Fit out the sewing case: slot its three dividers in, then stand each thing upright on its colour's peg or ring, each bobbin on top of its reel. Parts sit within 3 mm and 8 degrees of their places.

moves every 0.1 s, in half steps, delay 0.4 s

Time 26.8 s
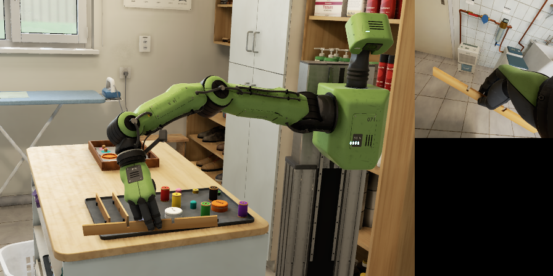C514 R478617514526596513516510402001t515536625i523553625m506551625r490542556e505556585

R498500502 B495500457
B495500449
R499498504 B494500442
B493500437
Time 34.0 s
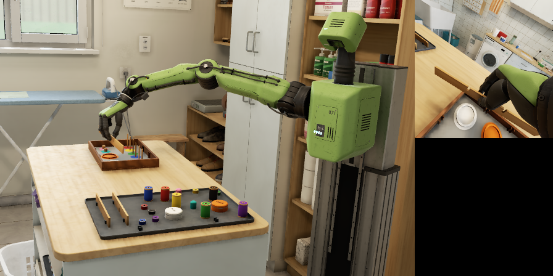C514 R415619709499599483418490444001t515535624i524553625m506550625r490543556e503558725

R500500500
hold
hold
R504498519496502499500
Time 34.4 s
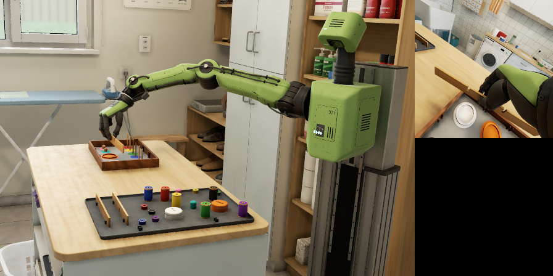C514 R415619709499599483418490444001t515535624i524553625m506550625r490543556e503558725

R510498545495506497500
R517500580495508495500
R524504602497510495500
R524520594503510495500
R519538570509510496500
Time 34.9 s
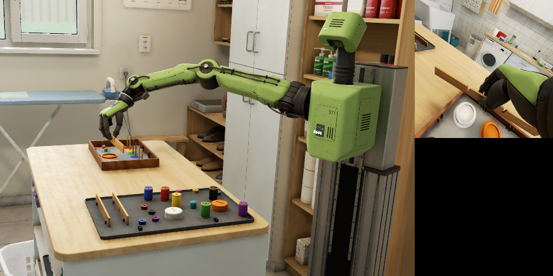C514 R415619711499598482417489445001t515535624i524553625m506550625r490543556e504559726

R510546537508506500500
R504542511505502503500
R502526500
hold
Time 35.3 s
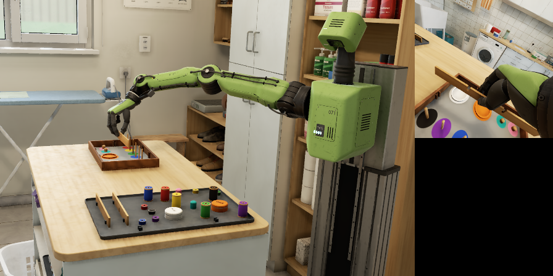C514 R419620729501598480413491451001t515535624i524553625m506550625r490543556e506564732

hold
hold
hold
hold
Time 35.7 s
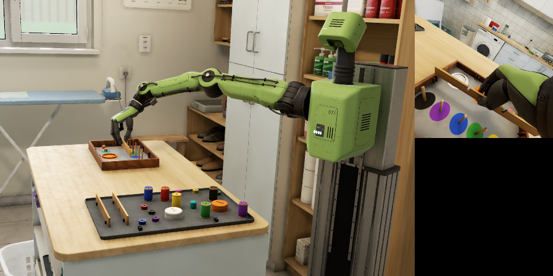C514 R420629734500599484412493453001t515535624i524553625m506550625r490543556e507567734

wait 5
R500504498500498502500
R500508498
R502510498500500502500
R502510500
R500508500502500502500
R500506498
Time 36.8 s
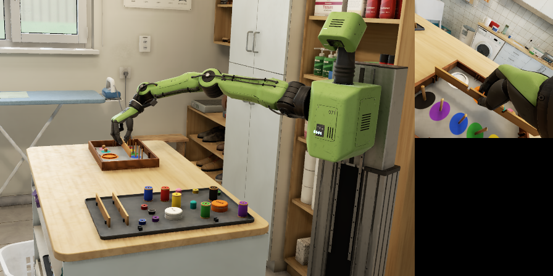C514 R420629734500599485412492453001t515535624i524553625m506550625r490543556e507568734

R501504496500500500500
R503504495
R503514497
R502526498502500502500
